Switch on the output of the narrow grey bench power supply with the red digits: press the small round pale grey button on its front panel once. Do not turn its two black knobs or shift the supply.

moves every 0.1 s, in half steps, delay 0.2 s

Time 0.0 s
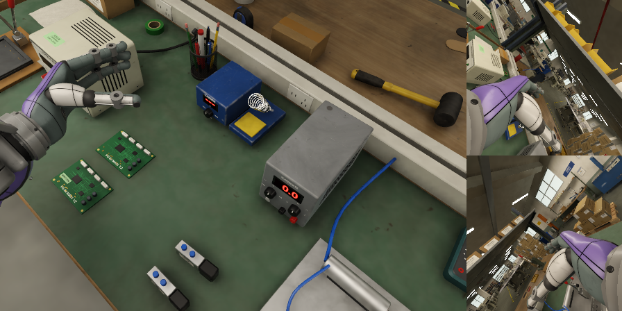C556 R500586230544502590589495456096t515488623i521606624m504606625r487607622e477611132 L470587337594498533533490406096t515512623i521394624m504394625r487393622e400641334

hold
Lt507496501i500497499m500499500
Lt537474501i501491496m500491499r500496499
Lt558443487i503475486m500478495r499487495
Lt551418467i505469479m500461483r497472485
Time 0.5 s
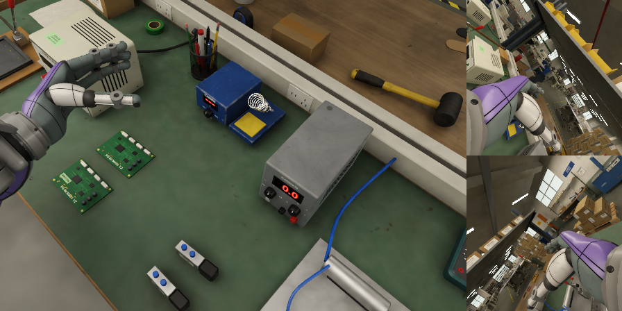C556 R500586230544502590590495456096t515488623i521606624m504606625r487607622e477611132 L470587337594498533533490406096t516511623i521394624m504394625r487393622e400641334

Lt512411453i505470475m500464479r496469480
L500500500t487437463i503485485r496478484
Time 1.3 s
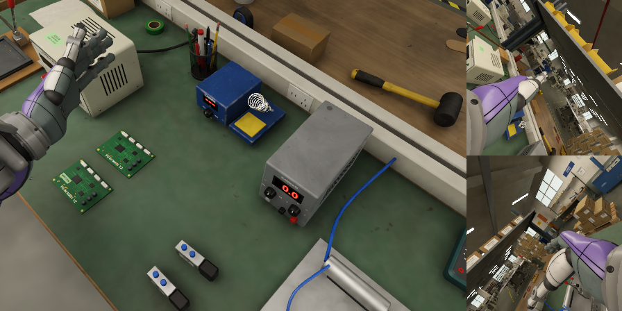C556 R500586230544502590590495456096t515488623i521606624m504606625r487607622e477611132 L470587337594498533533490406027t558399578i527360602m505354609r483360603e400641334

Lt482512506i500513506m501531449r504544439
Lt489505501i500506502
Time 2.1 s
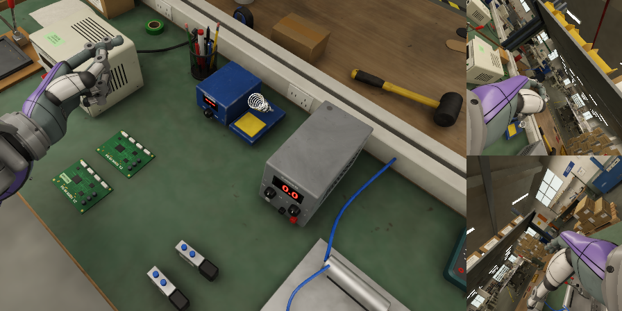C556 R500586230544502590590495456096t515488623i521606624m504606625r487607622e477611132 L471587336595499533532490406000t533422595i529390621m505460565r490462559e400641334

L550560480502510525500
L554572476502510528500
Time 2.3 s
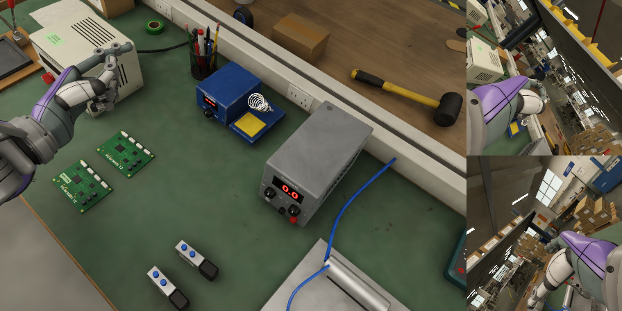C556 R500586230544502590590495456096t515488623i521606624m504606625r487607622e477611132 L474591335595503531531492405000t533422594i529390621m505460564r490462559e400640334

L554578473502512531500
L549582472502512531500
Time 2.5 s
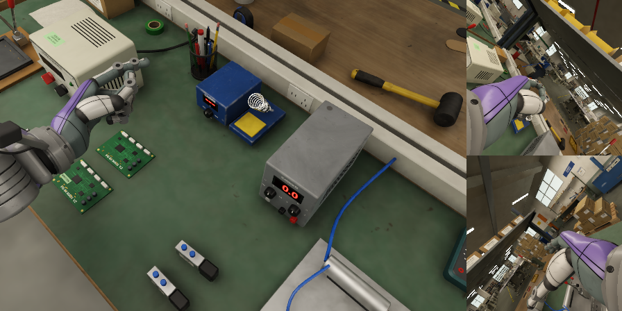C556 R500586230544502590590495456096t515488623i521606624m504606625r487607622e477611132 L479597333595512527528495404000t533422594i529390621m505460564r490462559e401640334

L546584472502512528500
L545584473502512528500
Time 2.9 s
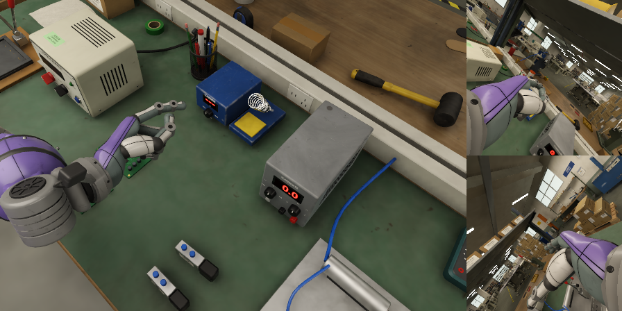C556 R500586230544502590590495456096t515488623i521606624m504606625r487607622e477611132 L490616327592533520520502402000t533422594i529390621m505460564r490462559e402638334

L542588473500510527500
L541588475502510525500
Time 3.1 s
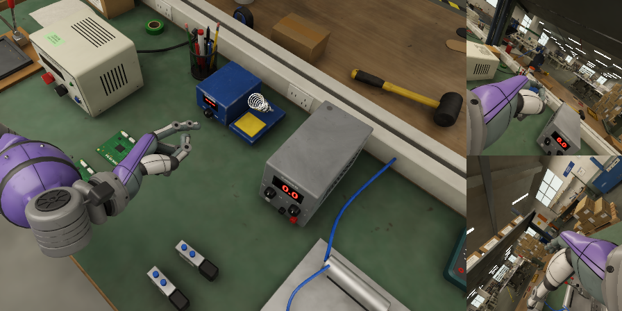C556 R500586230544502590590495456096t515488623i521606624m504606625r487607622e477611132 L495626324589542516516505401000t533422594i529390621m505460564r490462559e403635334

L540590476502510525500
L540588476501510523500
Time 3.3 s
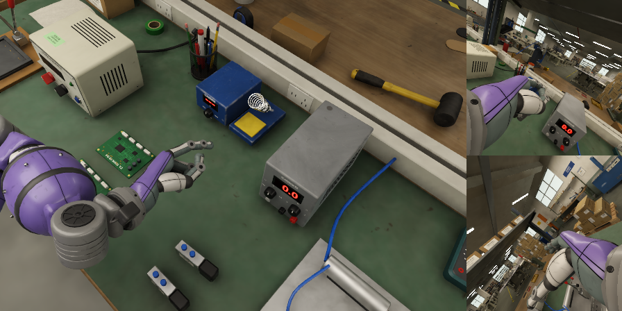C556 R500586230544502590590495456096t515488623i521606624m504606625r487607622e477611132 L500635321585551514512507401000t533422594i529390621m505460564r490462559e406631334

L538590478500510521500e546466490
L537592479501508520500e554470487
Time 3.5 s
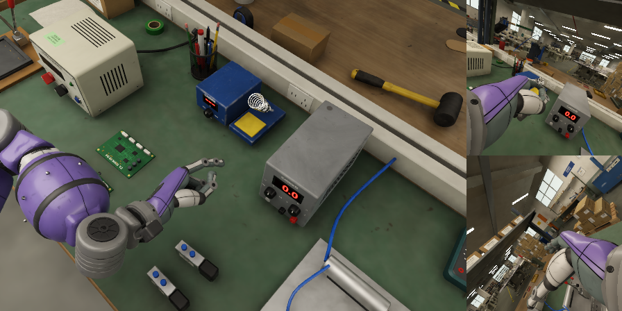C556 R500586230544502590589495456096t515488623i521606624m504606625r487607622e477611132 L504646318580559511508508401000t533422594i529390621m505460564r490462559e410627334

L540594482500508518500e565476481
L540594485500506516500
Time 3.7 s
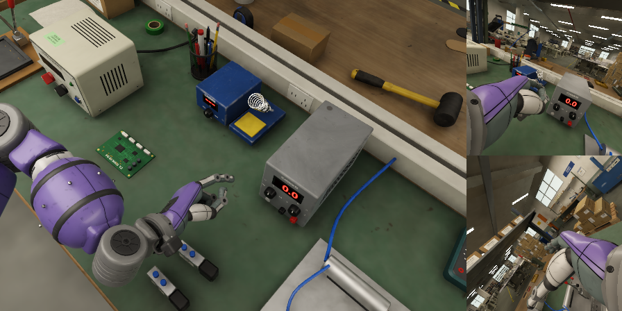C556 R500586230544502590589495456096t515488623i521606624m504606625r487607622e477611132 L508656316576565508503509400000t533422594i529390621m505460564r490462559e415622333

L533586490499504510500
L527576497
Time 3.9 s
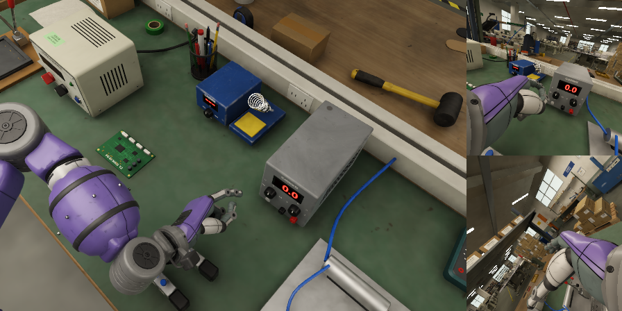C556 R500586230544502590589495456096t515488623i521606624m504606625r487607622e477611132 L512667314571570507500509400000t533422594i529390621m505460564r490462559e422619331

L521558503e532520491
L516542506e521522495
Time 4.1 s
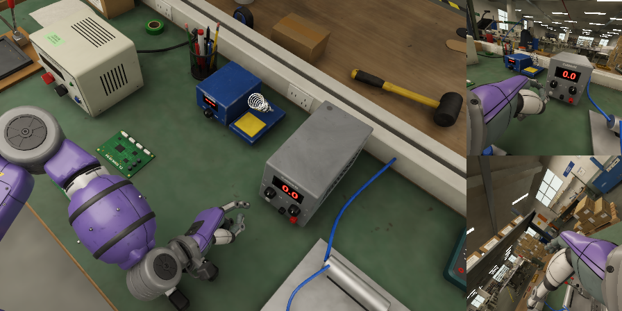C556 R500586230544502590590495456096t515488623i521606624m504606625r487607622e477611132 L516676312568573506498509400000t533422594i529390621m505460564r490462559e430618328

L509524505e510516498
L503510503
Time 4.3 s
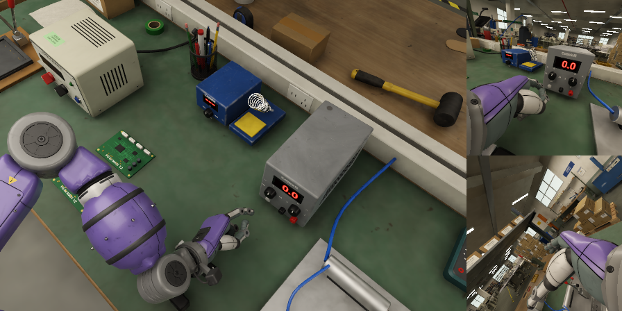C556 R500586230544502590590495456096t515488623i521606624m504606625r487607622e477611132 L519683312568573505498509400000t533422594i529390621m505460564r490462559e434620327

hold
hold
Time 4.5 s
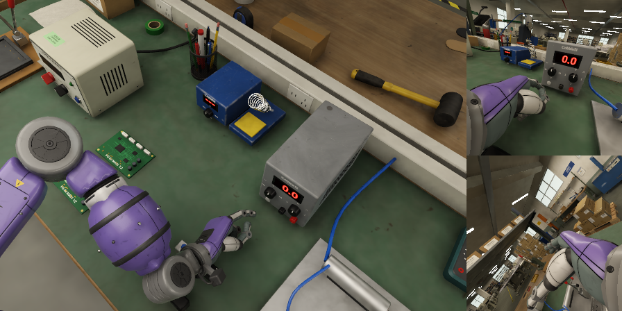C556 R500586230544502590590495456096t515488623i521606624m504606625r487607622e477611132 L520686313568573505498509400000t533422594i529390621m505460564r490462559e435622326

L500500500
hold
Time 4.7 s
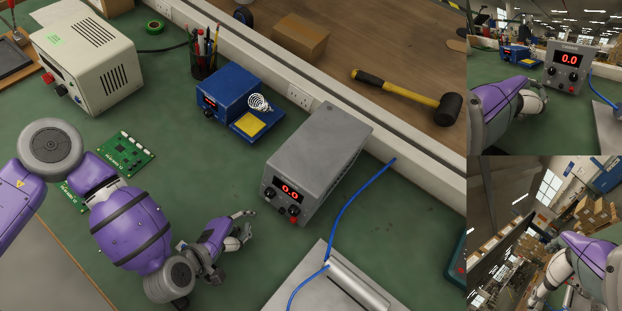C556 R500586230544502590590495456096t515488623i521606624m504606625r487607622e477611132 L520687313568573505498509400000t533422594i529390621m505460564r490462559e435622327

hold
L506502508
L514504518
L523504526
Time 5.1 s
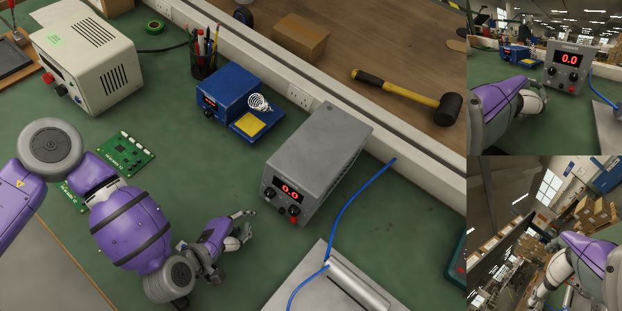C556 R500586230544502590590495456096t515488623i521606624m504606625r487607622e477611132 L520687313568573505498509400000t533422594i529390621m505460564r490462559e435622327

L526504528
L523502528
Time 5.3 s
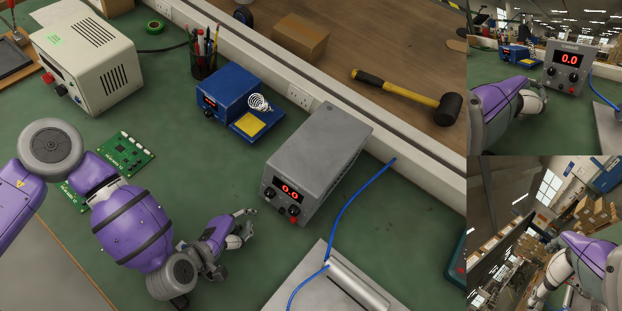C556 R500586230544502590590495456096t515488623i521606624m504606625r487607622e477611132 L521687315568573505498509400000t533422594i529390621m505460564r490462559e435622327

L518500524
L512500516
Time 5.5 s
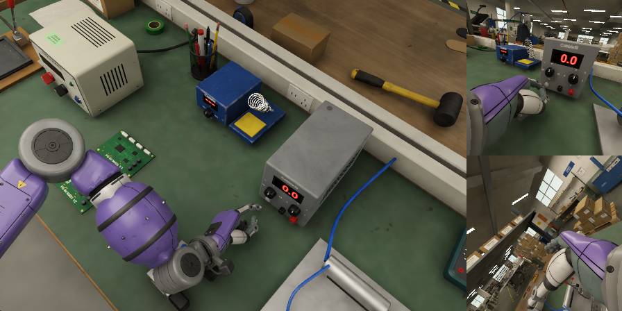C556 R500586230544502590590495456096t515488623i521606624m504606625r487607622e477611132 L524688318568573505498509400000t533422594i529390621m505460564r490462559e436622326

L509500511
L505500507
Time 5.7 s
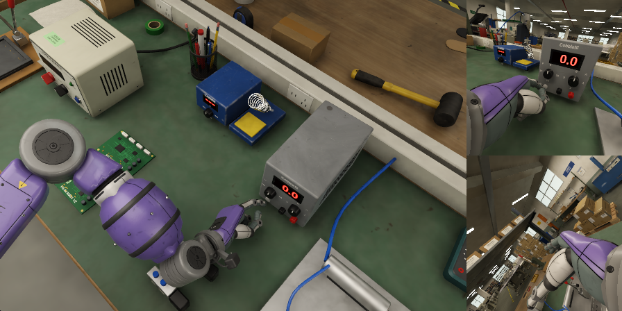C556 R500586230544502590590495456096t515488623i521606624m504606625r487607622e477611132 L526688321568573505498509400000t533422594i529390621m505460564r490462559e436622326

hold
L501500501i500500501
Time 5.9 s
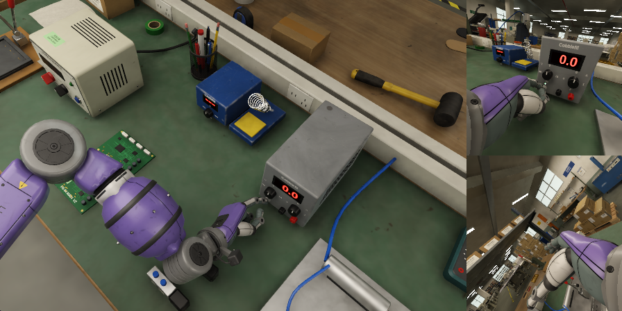C556 R500586230544502590590495456096t515488623i521606624m504606625r487607622e477611132 L527688322568573505498509400000t533422594i529391621m505460564r490462559e436622326

hold
Li501498500
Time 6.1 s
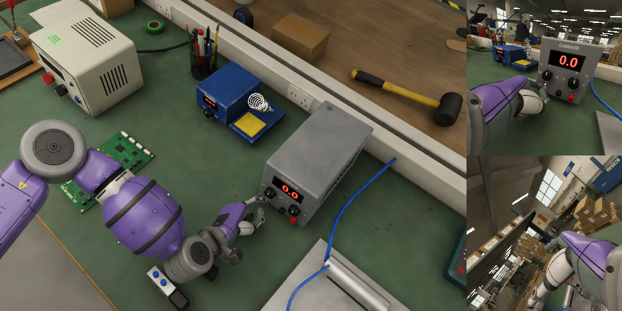C556 R500586230544502590590495456096t515488623i521606624m504606625r487607622e477611132 L527688322568573505498509400000t533422594i528392622m505460564r490462559e436622326

L497500495
L491500486
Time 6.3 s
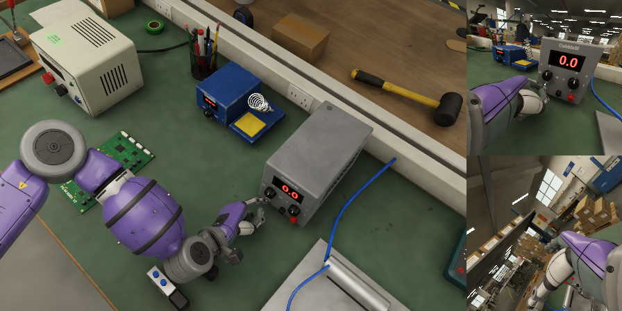C556 R500586230544502590590495456096t515488623i521606624m504606625r487607622e477611132 L527687322568573505498509400000t533422594i528392623m505460564r490462559e436622326

L479498473
L466494460i500499499
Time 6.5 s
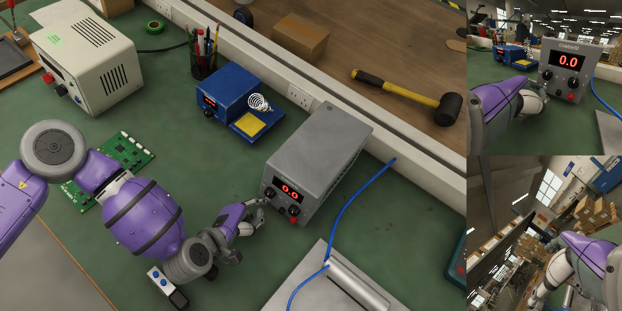C556 R500586230544502590590495456096t515488623i521606624m504606625r487607622e477611132 L527687321568573505498509400000t533422594i529391622m505460564r490462559e436622326

L459484450
L456472445
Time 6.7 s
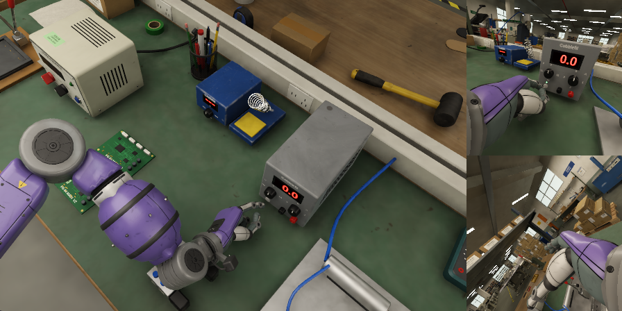C556 R500586230544502590590495456096t515488623i521606624m504606625r487607622e477611132 L524687318568573505498509400000t533422594i529390622m505460564r490462559e436622326

L459460447
L465448455
